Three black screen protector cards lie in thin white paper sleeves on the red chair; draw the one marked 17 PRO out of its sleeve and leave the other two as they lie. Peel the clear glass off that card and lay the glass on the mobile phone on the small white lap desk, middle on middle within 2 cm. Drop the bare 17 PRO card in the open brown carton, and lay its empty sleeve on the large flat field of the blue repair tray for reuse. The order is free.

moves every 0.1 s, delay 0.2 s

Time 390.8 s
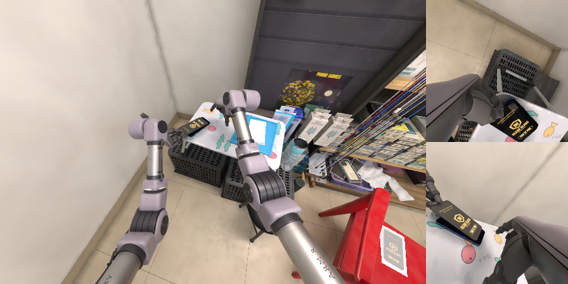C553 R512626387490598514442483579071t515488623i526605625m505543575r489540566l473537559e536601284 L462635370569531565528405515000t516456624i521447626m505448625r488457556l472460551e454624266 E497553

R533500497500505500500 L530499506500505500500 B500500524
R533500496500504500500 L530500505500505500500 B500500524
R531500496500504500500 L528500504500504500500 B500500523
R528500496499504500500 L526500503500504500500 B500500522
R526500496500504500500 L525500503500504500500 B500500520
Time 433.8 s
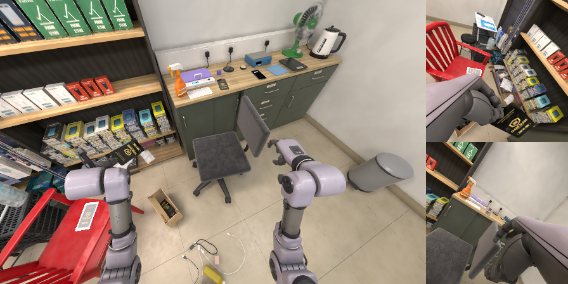C553 R562622329495592539489460591031t514515624i523579626m505543574r489540566l473537559e557650238 L400626322511555582586453520000t515457624i521448625m505448625r488457556l472460551e428648233 E497553

B513459487
B511467490
B508475492
B505484495
B503492497
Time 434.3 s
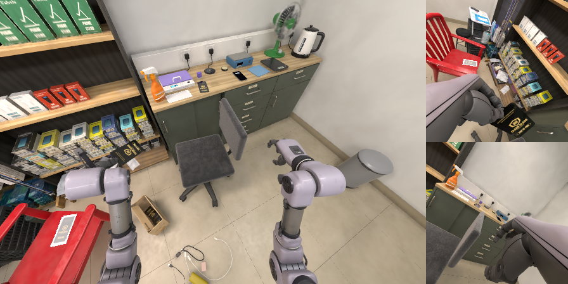C553 R562622329495592539489460591031t514515624i523579626m505543574r489540566l473537559e559650239 L400626322511555582586453520000t515457624i521448625m505448625r488457556l472460551e430648234 E497553

hold
hold
hold
hold
hold
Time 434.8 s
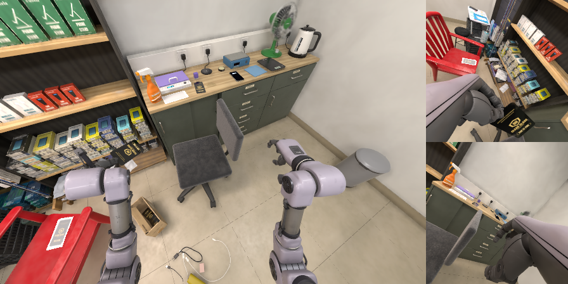C553 R561623329495592539489461591031t514515624i523579626m505543574r489540566l473537559e560650239 L400625322511555582586453520000t515457624i521448625m505448625r488457556l472460551e431648234 E497553

hold
R500500500
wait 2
Lt505470485i498520491
R500503500 L500503500
R500507500e500507500 L500507500e500507500
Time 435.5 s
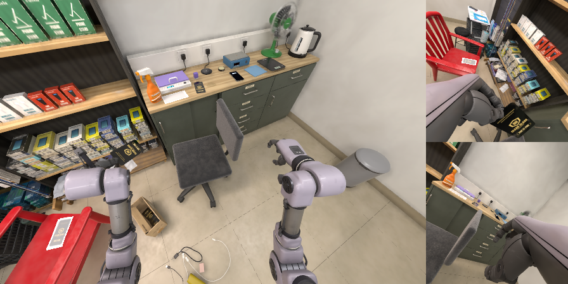C553 R562623329495592539489461591031t514515624i523579626m505543574r489540566l473537559e560650239 L400626322512555582586453520000t515457624i521448625m505448625r488457556l472460551e431648234 E497553

R500512500e500513501 L500512500e500513501
R500516500e500517502 L500516500e500517502
R500519500e500520501 L500519500e500520500
R500523500e500522499 L500523500e500522499
R500527500e500524496 L500527500e500524497
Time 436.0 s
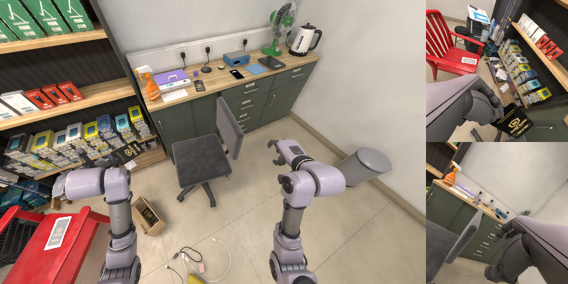C553 R562623329495592539489461591031t514515624i523579626m505543574r489540566l473537559e560652239 L400626322511555582586453520000t515457624i521447626m505448625r488457556l472460551e431649234 E497553

R500528500e500524495 L500528500e500524496
R500525500e500523497 L500525500e500523498
R500522500e500522500 L500522499e500522500
R500521500e500522501 L500521500e500522500
R500522500e500522500 L500522500e500522500
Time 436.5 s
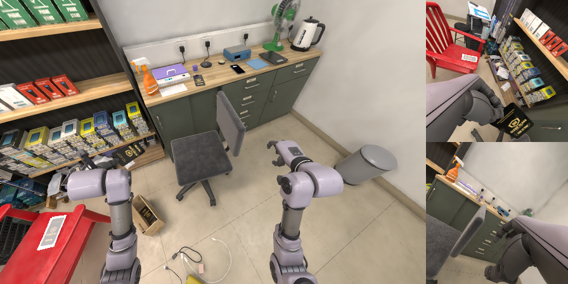C553 R562624329495592539489461591031t514515624i523579626m505543574r489540566l473537559e560651237 L400627322512555582586453520000t515457624i521447626m505448625r488457556l472460551e431649233 E497553

R500521500e500522500 L500521500e500522501
R500522500e500522500 L500522500e500522500
R500521500e500521501 L500521500e500521500
R500521500e500522500 L500521500e500522500
R500522500e500522500 L500522500e500522500
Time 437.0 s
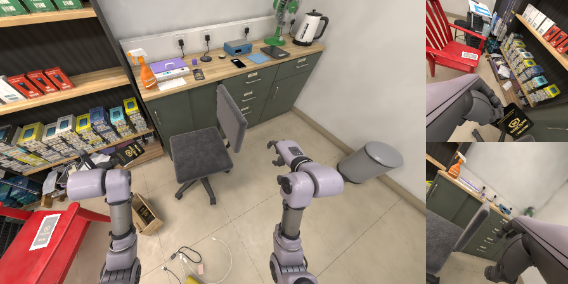C553 R562624329495592539489461591031t514515624i523579626m505543574r489540566l473537559e560652237 L400627322511555582586453520000t515457624i521447626m505448625r488457556l472460551e431650233 E497553

R500522500e500522500 L500522500e500522500
R500521500e500521501 L500521500e500521501
R500521500e500522500 L500522500e500522500
R500521500e500522501 L500521500e500522501
R500523500e500523500 L500522500e500523500
